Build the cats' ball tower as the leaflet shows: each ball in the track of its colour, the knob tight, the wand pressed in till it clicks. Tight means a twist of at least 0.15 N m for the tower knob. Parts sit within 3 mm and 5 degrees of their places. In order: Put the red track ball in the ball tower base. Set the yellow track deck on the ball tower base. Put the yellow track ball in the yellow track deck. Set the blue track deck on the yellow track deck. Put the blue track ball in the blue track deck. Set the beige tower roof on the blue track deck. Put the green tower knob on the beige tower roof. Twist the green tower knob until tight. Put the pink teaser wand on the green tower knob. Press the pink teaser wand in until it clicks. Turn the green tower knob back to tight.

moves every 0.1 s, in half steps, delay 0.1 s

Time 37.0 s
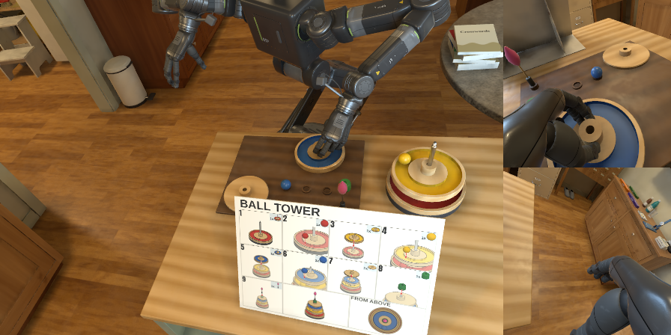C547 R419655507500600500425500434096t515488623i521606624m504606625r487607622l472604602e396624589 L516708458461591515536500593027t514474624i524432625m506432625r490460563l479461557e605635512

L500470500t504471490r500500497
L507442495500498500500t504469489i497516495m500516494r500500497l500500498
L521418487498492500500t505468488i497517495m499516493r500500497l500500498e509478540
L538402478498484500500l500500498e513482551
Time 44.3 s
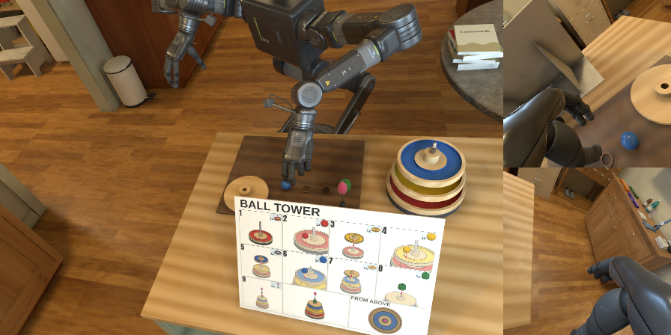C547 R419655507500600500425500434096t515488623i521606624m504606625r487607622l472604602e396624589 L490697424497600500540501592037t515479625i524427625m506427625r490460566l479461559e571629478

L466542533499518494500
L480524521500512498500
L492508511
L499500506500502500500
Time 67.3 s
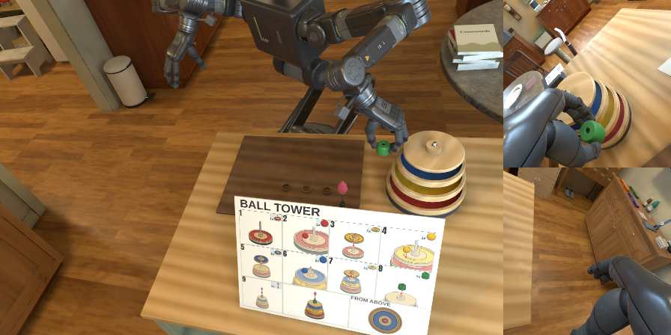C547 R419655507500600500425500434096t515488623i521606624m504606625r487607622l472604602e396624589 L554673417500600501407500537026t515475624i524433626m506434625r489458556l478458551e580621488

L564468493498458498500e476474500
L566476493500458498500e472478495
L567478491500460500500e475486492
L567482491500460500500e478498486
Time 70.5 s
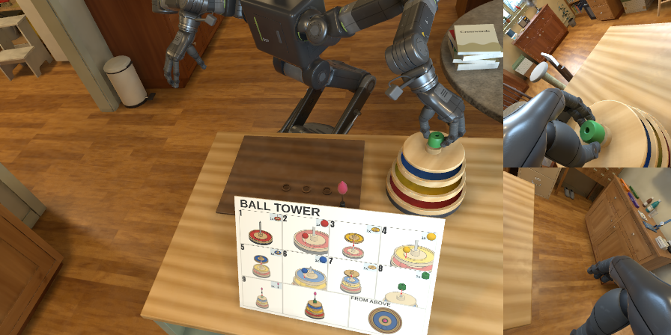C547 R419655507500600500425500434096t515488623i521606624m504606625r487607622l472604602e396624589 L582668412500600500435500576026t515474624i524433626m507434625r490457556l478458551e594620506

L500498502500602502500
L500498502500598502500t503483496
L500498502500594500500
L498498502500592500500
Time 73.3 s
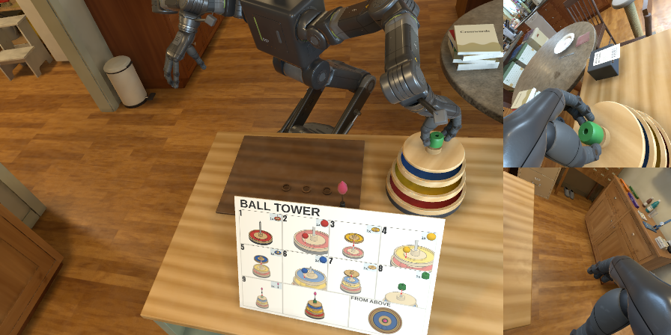C547 R419655507500600500425500434096t515488623i521606624m504606625r487607622l472604602e396624589 L581668412500600500408500461029t515475625i524431625m506431626r490460566l479461560e567619481

L501496504500514500500t500500499i500504500m500500499
L501496504500554500500t501495499i499501500m500503499e540478538
L501496504500586500500t501488497i499503499m500506498r500500498l500500498
L499496504500606500500t501484496i499504498m500506498r500500497e580478575
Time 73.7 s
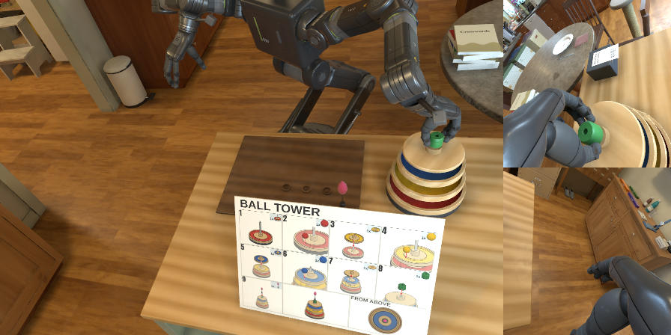C547 R419655507500600500425500434096t515488623i521606624m504606625r487607622l472604602e396624589 L581668412500600500401500488028t515475625i524432625m506432625r490460565l479461559e572615487

L499496504500616500500t500483496i499506499m500506498r500500497l501500497
L499496504500616500500t500483496i499507499m500508498r500500497e583502582
L500496502500616500500t500482495i499508498m500509497r500500497l501499498
L502496502500618502500r500500497l500500498
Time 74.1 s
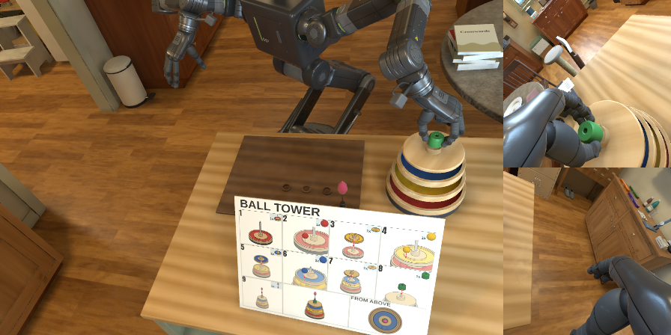C547 R419655507500600500425500434096t515488623i521606624m504606625r487607622l472604602e396624589 L581668412500600501422500562027t516474624i523432625m507432625r490460562l479460556e589615502

L502496502500616502500r500500497l500500498
L502496502498612502500l500500498
L500496502498606500500t499482495r500499497l500499498
L500496502498602500500
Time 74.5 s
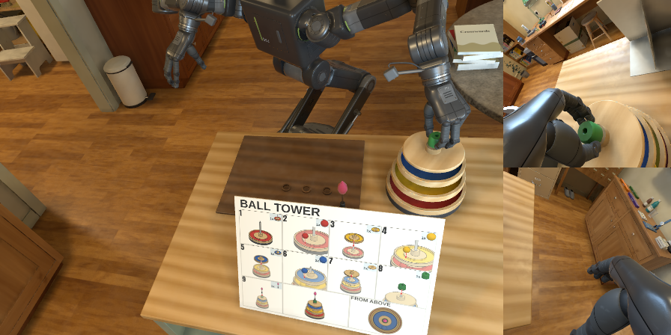C547 R419655507500600500425500434096t515488623i521606624m504606625r487607622l472604602e396624589 L581668412500600500488500599027t516474624i524433625m507432625r490460558l479460553e601626512

L500496500500600500500
L500496500500602500500i499507498m499509497r500499499l500499498
L500496500500608500500
L500496500500600502500t500490497i500504499m500505498l500500499
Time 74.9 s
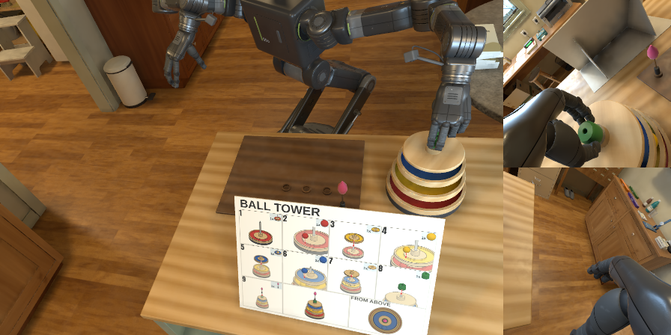C547 R419655507500600500425500434096t515488623i521606624m504606625r487607622l472604602e396624589 L582668412501600500554500584027t515474625i523433625m506432625r490459557l478459551e602640505

L500496500500576502500t500499500i500501500m501500500r500501501l500501501
L498496502500534500500t499500500i500499500m501499500
L497496504500486500500t499500500i500498500m500498500
L499496504502444498500t499500499i500497500m500497500
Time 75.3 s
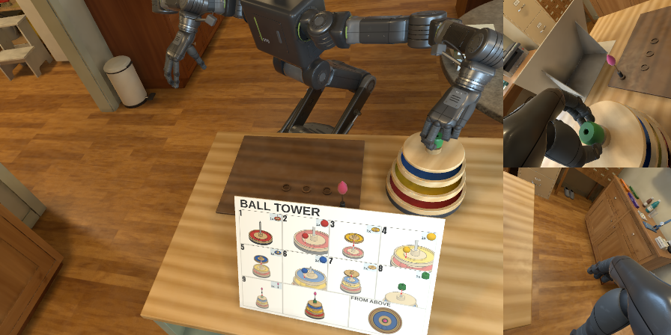C547 R419655507500600500425500434096t515488623i521606624m504606625r487607622l472604602e396624589 L581668412500600499576500565031t516478625i524432625m507431625r491460558l478460552e599644499

L501496504502414500500t499501499i500497500m500496500
L499498504500398500500i500499500m500498500
L499498504498398500500t500501500
L498498502498400500500t500501500r500500502l501501503
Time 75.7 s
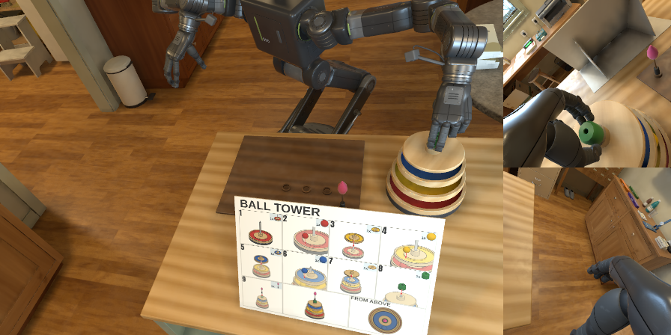C547 R419655507500600500425500434096t515488623i521606624m504606625r487607622l472604602e396624589 L582668412500600500530500595035t515478624i524429625m507428625r491460558l478460552e603637508

L498496500500398500500i500499500r500499505
L498498502500396502500r500500504
L500496502498390500500r500501503l500499504
L500496502498386500500t500499500r500501503l500500503
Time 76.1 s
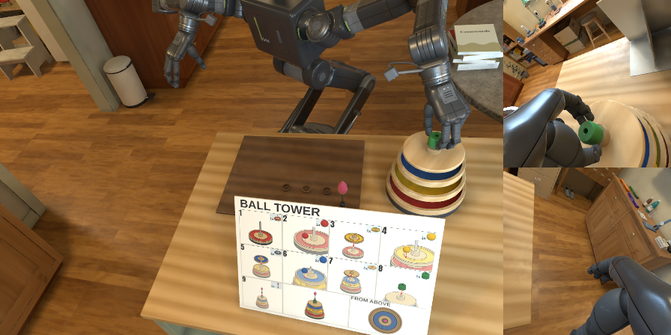C547 R419655507500600500425500434096t515488623i521606624m504606625r487607622l472604602e396624589 L582668412500600501453500588036t515479624i524429625m507428625r491460562l479461556e596620509

L500496500498382500500l500500503
L500498500500382500500
L500500502500382500500r499500502l500500501e422498415
L499500504500382500500r499499501
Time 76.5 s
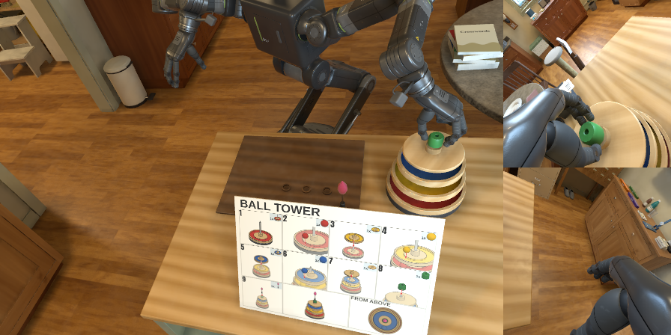C547 R419655507500600500425500434096t515488623i521606624m504606625r487607622l472604602e396624589 L581668412500600500404500527035t515478624i524428625m507428625r490461565l479461559e582616494

L499498504500384500500r500499501
L501498504500400500500t500496500i500504500m499505500e415522428
L501500504500430500500e428514449
L499498504500460500500t500496500i500504500m500505500
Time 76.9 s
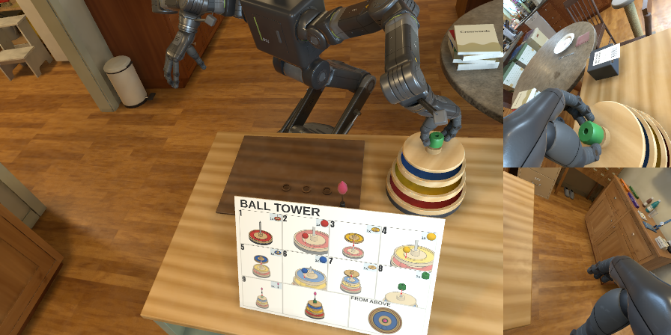C547 R419655507500600500425500434096t515488623i521606624m504606625r487607622l472604602e396624589 L581668412500600500406500465031t515476624i524431625m506431625r490460566l478461559e570618483

Lt500501500i500504500m501500500
Lt501497499i499501500m500502499
Lt501490498i499503499m499505498r500500498l501500499
L499496504500500500500t502487497i499504499m499506498r500500497l501500497
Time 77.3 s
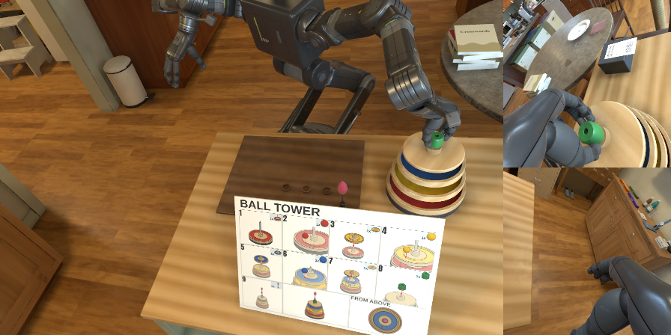C547 R419655507500600500425500434096t515488623i521606624m504606625r487607622l472604602e396624589 L581668412500600500411500455028t515475624i524432625m506432625r490460565l479461559e564619479

hold
L501496504498502500500i499506498m500506498r500500497l500500498
L501496504498520500500r500500497l500500498
L501498504500542500500t501488497l500499498e531478530
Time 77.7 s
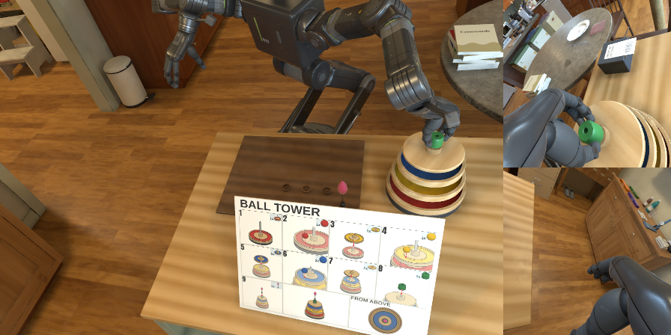C547 R419655507500600500425500434096t515488623i521606624m504606625r487607622l472604602e396624589 L581668412500600500410500456027t515474624i524432625m506433625r490460562l479460556e564619479

L502496502500572500500i499506499r500500497l501499498
L502496502500596500500t500487497m500506498l500499498
L500496502500612502500t500486497m500507498r500499497l500499498e584486578
L500496502500614500500t500484496i499507498l500500498
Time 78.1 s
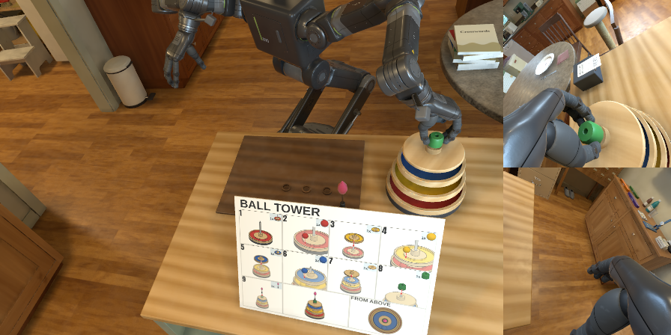C547 R419655507500600500425500434096t515488623i521606624m504606625r487607622l472604602e396624589 L581668412500600500401500517026t515474624i523433625m506433625r491459558l479459553e579614493

L500496502500614500500m500508498l500499498
L500496502500614500500r499499499e577522572
L500496502500612502500
L500496502498610502500
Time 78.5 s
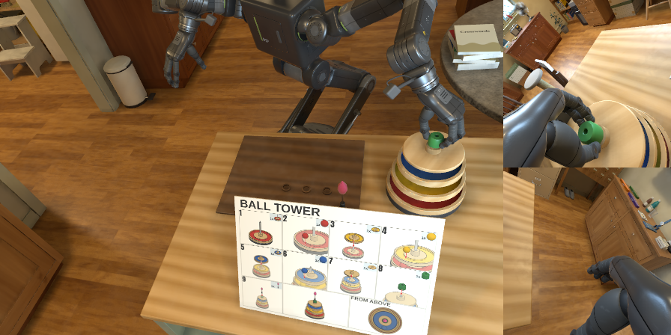C547 R419655507500600500425500434096t515488623i521606624m504606625r487607622l472604602e396624589 L581668412500600501442499582026t515474624i523433625m505434625r490458557l478458551e594617507

L500498502498606500500r500499499
L500496502498602500500
L498496502500598500500
L498496502500598500500
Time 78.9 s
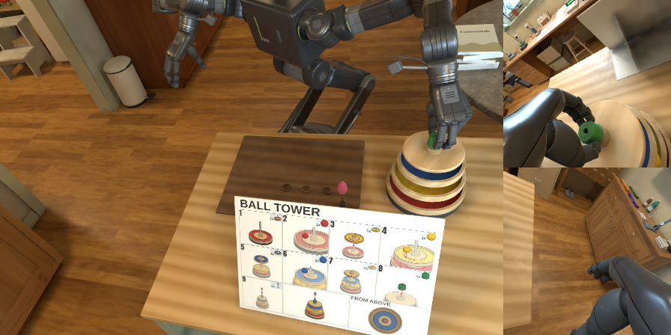C547 R419655507500600500425500434096t515488623i521606624m504606625r487607622l472604602e396624589 L582669412500600500509500600026t515474624i523433625m505434625r490458556l478458551e603631511

L498496502500600500500
L498496502500602500500t500487497i500505499m501506498
L498496502500586500500t500495499i500502500m500502499
L498496502500556500500t500501500i500499500m500499500
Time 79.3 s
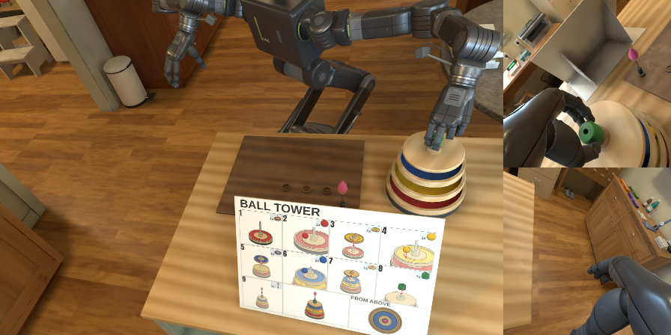C547 R419655507500600500425500434096t515488623i521606624m504606625r487607622l472604602e396624589 L582668412500600500568501573027t515475624i524433625m506434625r490458556l478458551e601642501

L497496504500508498500
L499498504500466498500t499501500i500498500m500498500
L501498504500428498500t499501500i500497500m500497500
L499498504500406500500i500498500
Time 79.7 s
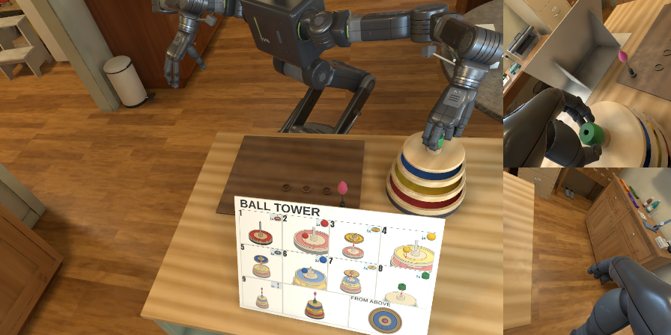C547 R419655507500600500425500434096t515488623i521606624m504606625r487607622l472604602e396624589 L582669412500600500556500583032t515478625i524431625m506431625r490458556l478458551e602640504

L499496504500398500500e503428549
L497496504500398500500m500498500r500501501l500501501
L498496502500398500500i500499500m500498500r500503503
L498498502498396502500r500502506l501502505
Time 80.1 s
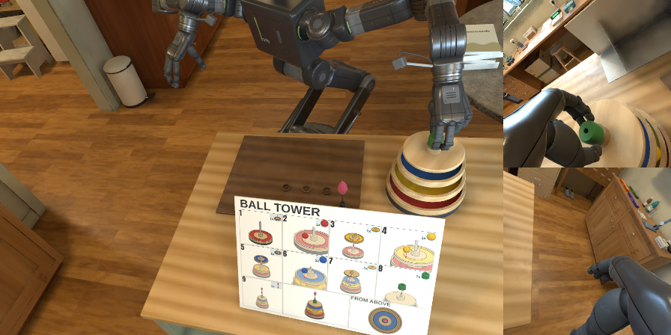C547 R419655507500600500425500434096t515488623i521606624m504606625r487607622l472604602e396624589 L581668412501600501490499600034t515479625i524430625m506429625r490459557l478459552e600625512

L500498500498392502500l500501504
L500498500498386500500r500500504
L500498500500382500500m501500500l500500502
L498498502500382500500r500500502e420474423
